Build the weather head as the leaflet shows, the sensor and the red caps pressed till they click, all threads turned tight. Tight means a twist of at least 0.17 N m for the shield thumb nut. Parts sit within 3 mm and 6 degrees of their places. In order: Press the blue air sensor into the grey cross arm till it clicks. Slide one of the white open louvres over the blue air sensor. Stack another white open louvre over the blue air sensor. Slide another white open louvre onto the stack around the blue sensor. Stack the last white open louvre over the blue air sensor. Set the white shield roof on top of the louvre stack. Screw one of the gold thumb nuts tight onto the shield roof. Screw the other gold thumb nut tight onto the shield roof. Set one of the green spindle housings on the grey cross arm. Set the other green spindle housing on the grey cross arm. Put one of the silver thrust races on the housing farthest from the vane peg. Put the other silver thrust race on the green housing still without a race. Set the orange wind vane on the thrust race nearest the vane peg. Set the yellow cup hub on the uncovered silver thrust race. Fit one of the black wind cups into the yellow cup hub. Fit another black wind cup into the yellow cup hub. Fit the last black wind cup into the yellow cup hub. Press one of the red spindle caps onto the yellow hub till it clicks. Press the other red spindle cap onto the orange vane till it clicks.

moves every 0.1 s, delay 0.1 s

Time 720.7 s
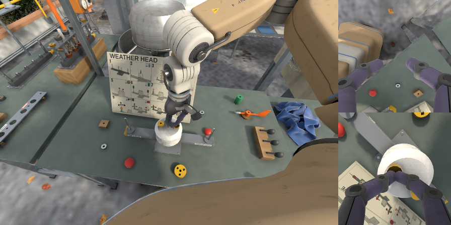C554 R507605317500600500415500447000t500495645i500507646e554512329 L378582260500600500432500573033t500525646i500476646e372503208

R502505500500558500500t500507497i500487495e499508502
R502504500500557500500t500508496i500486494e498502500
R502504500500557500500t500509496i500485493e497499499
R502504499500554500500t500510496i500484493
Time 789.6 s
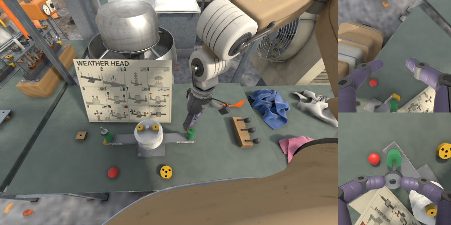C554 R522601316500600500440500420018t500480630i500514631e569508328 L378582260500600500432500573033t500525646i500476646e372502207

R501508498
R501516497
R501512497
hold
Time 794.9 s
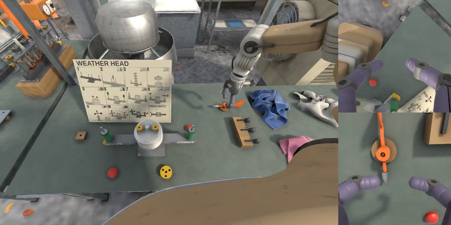C554 R571629364500600499500499400037t500473630i500527630e598532326 L378582260500600500432500573033t500525646i500476646e372503207

R508505508501497500500e495507503 Le501499503
hold
hold
hold
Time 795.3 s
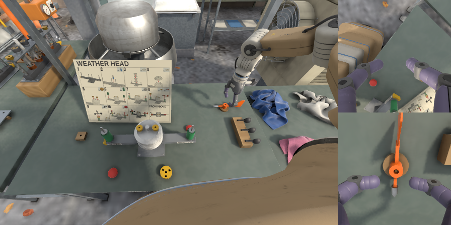C554 R576633368500600499506499400037t500473630i500527630e596534326 L378582260500600500432500573033t500525646i500476646e372502207

hold
hold
R499499498
R498499498
hold
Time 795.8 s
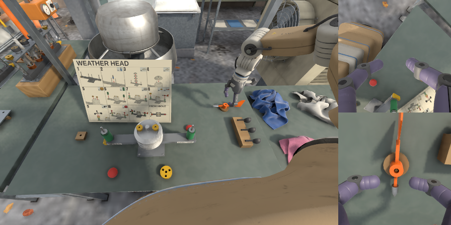C554 R575632368500600500506500400037t500473630i500527630e596534326 L378581260500600500432500573033t500525646i500476646e372502207

hold
hold
R501510497
R501521495500501500500
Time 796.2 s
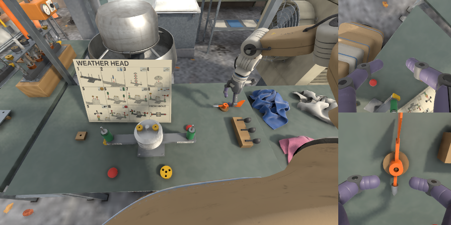C554 R575633368500600500506500400037t500473630i500527630e596534326 L378581260500600500432500573033t500525646i500476646e372502207

R501522496
R501518498
R501513498
R501509498
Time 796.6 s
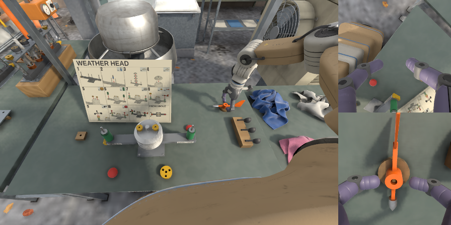C554 R575642367500600499505499400037t500473630i500527630e594540327 L378581260500600500432500573033t500525646i500476646e372502207

R500504499
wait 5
R501498499
hold
hold
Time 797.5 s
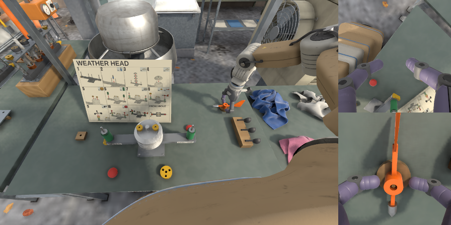C554 R575644367500600500505500400037t500473630i500527630e594541327 L378581260500600500432500573033t500525646i500476646e372502207

hold
Rt500506500i500495500
hold
Ri500495500
Ri500495500
Rt500501500i500495500
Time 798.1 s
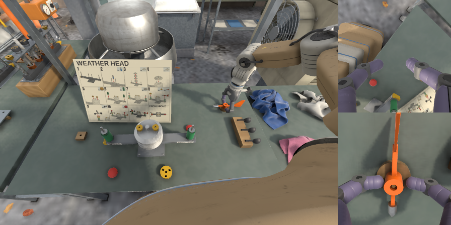C554 R575644367500600500505500400028t500478630i500522630e594541327 L378581260500600500432500573033t500525646i500476646e372502207

Rt500497500i500495500
Ri500495500
Ri500495500
Ri500498500
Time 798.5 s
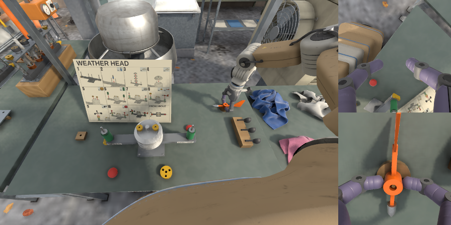C554 R575644367500600500505500400024t500476630i500517631e594541327 L378581260500600500432500573033t500525646i500476646e372502207

Rt500508498i500492496
Rt500514495i500484490
Rt500517492i500477484
Ri500478485
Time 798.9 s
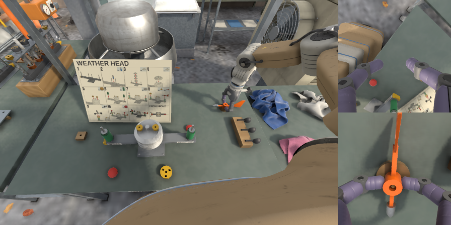C554 R575644367500600500505500400018t500480629i500515630e594541327 L378581260500600500432500573033t500525646i500476646e372502207

Rt500515492i500476484
R500492498
R499481497
R491471490
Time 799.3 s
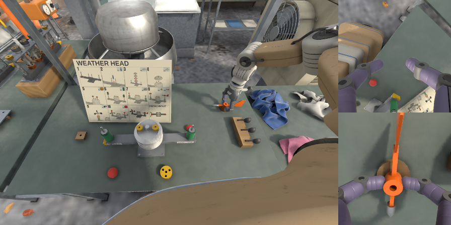C554 R575642367500600500505500400018t500481629i500515630e594541327 L378581260500600500432500573033t500525646i500476646e372502207

R478464478
R468461468
R461462461
R458465459
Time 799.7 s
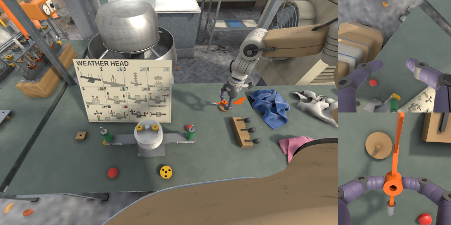C554 R565627357500600501505501400018t500480629i500515630e600533325 L378581260500600500432500573033t500525646i500476646e372502207

R458468459e487483505
R457467458e479474507
R458466458e471472508
R457466458e466467507
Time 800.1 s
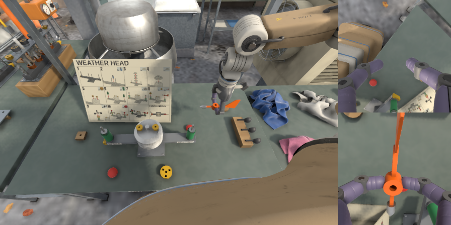C554 R548614340500600502505502400018t500480629i500515630e596524326 L378581260500600500432500573033t500525646i500476646e372502207

R457467457e462468505
R461475459
R466488464
R472499471498500500500
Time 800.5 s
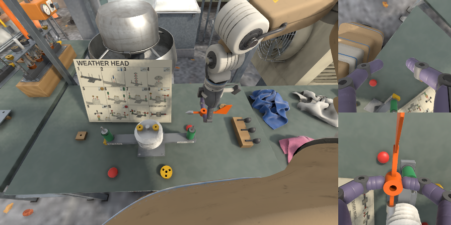C554 R531602323500600502505502400018t500481629i500515630e582512328 L378582260500600500432500573033t500525646i500476646e372502208

R479504478
R488504486499500500500
hold
hold
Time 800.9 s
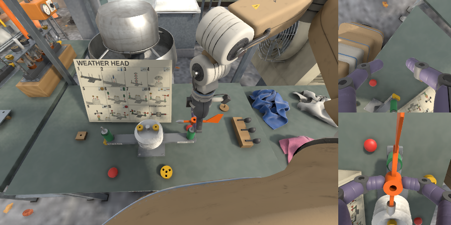C554 R523604315500600500505500400018t500481629i500515630e570512329 L378582260500600500432500573033t500525646i500476646e373502208

hold
R501499499
hold
R502501499500498500500
R503503499500497500500
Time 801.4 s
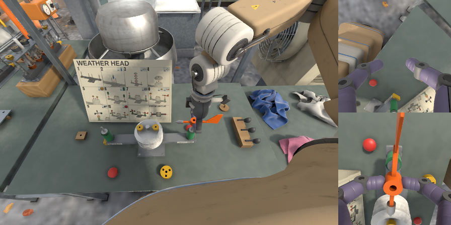C554 R523604315500600500505500400018t500481629i500515630e569512329 L378582260500600500432500573033t500525646i500476646e372502207

R502504499500497500500
R501503499
R501504499
R502506499
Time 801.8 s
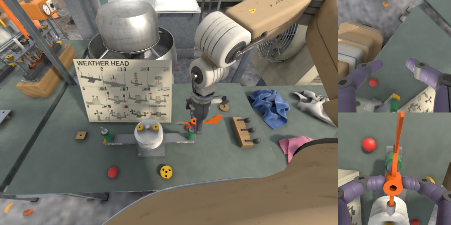C554 R523606315500600500509500400018t500481629i500515630e569513330 L378582260500600500432500573033t500525646i500476646e372502207

R502512499
R502518499
R501518499
R501513499
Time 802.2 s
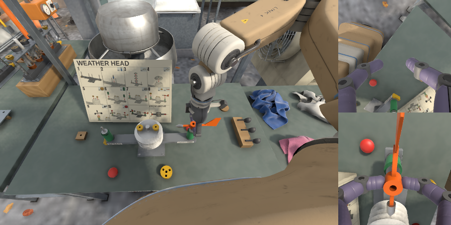C554 R523611315500600500509500400018t500481629i500515630e568517331 L378582260500600500432500573033t500525646i500476646e372502208

R502506499
hold
hold
hold
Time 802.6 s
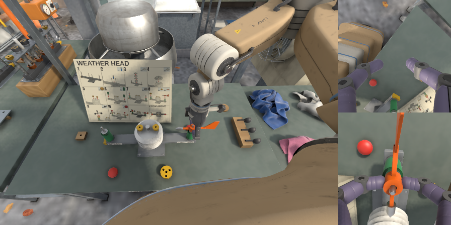C554 R523615315500600500509500400018t500481629i500515630e567520331 L378582260500600500432500573033t500525646i500476646e372502207

hold
hold
R501500500
Re499498500
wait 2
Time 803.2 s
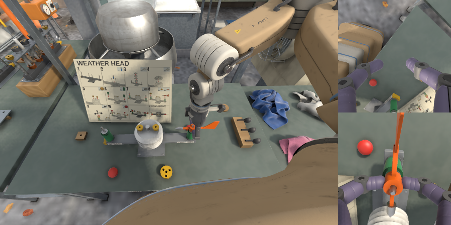C554 R523615315500600500509500400018t500481629i500515630e567520331 L378582260500600500432500573033t500525646i500476646e372502208

hold
R502499499t500508496i500487493 L517498506t500512500i500488500
Rt500500501i500499500 L534498513500499500500t500514500i500486500
R502498500t500498500i500502500 L546498519i500488500
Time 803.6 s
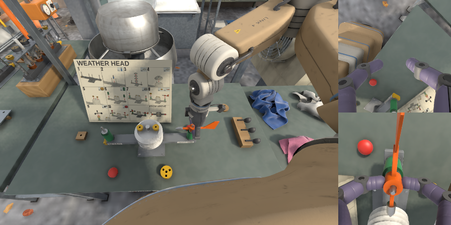C554 R523615315500600500509500400018t500481629i500515630e567520332 L381582261500600500432500573036t500527646i500474646e373502209

R502495500t500496500i500504500 L552498522500498500500t500505500
R501485499t500492501i500509500 L554499522
R502474499t500493500i500509500 L554499522501498499500e523487539
R509463504t500498500i500506500 L546498518
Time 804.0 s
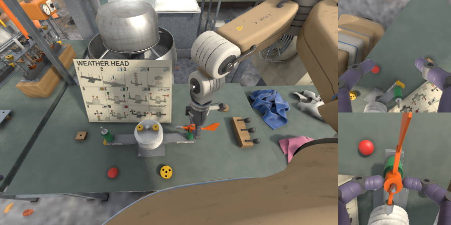C554 R523612315500600500509500400026t500476630i500519631e568518331 L401582270499600499430499571059t500538646i500463646e379496224

R519457509500501500500e531471487 L537498513
R533464516e542472482 L528498510500499499500
R545476522500501500500e550485481 L519499507
R550483525e553498481 L511499504
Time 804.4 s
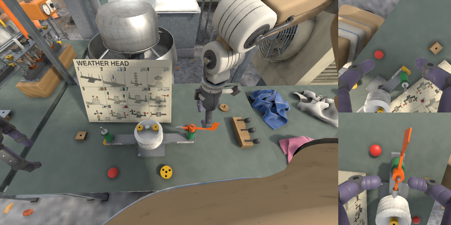C554 R531597320500600501508501400034t500474630i500525631e580506325 L416582277499600500429500570059t500539646i500462646e387492236

R550485525500501500500e546501479
R549485526500501499500e538499478
R548485525500501499500e532502480
R541487520500501499500e524502484
